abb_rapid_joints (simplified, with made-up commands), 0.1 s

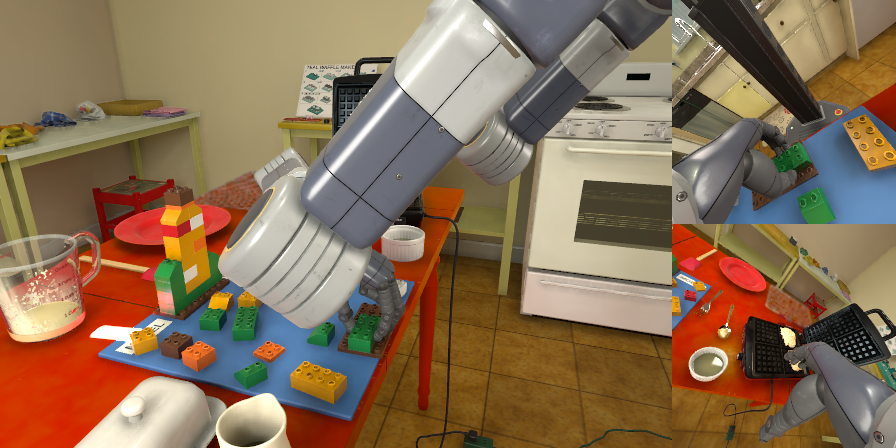R joints -19 42 67 119 -12 -111 -57, 416 -344 241, 0 0 -100, 100 0 0, 96, tips 15 -12 123, 21 106 124, 4 106 125, -13 107 122, -28 104 102. L joints 34 42 -85 76 75 -101 -117, 335 103 34, -1 0 -100, 94 34 -1, 25, tips 15 -28 124, 24 -68 125, 7 -68 125, -10 -42 56, -22 -42 51. Torso joints 627. Base. Camera -2 584 414, 58 -73 -35, -79 -62 -2
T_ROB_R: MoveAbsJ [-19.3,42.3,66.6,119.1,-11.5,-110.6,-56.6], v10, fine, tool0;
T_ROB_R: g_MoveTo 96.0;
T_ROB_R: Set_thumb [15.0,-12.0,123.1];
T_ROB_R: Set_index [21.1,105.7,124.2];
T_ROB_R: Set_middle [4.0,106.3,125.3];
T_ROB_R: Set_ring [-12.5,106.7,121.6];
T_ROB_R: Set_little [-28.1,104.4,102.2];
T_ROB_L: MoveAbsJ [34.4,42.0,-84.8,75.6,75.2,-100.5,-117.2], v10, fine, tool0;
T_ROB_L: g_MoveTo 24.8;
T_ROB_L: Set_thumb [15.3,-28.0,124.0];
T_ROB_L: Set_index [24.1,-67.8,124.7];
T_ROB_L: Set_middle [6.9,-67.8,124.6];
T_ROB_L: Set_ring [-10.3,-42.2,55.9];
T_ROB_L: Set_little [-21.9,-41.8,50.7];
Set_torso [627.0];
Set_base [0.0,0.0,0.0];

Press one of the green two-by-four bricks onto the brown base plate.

T_ROB_R: MoveAbsJ [-19.3,42.5,66.3,118.7,-11.9,-110.4,-56.4], v20, fine, tool0;
T_ROB_R: Set_thumb [14.9,-12.0,123.1];
T_ROB_L: MoveAbsJ [33.6,41.4,-85.1,73.0,74.3,-98.9,-119.0], v150, fine, tool0;
T_ROB_L: g_MoveTo 10.0;
T_ROB_L: Set_thumb [20.3,-69.6,103.6];
T_ROB_L: Set_index [20.9,-47.6,117.2];
T_ROB_L: Set_middle [5.4,-46.5,115.3];
T_ROB_L: Set_ring [-10.6,-42.4,55.7];
T_ROB_L: Set_little [-21.5,-41.8,50.7];
Set_torso [625.9];
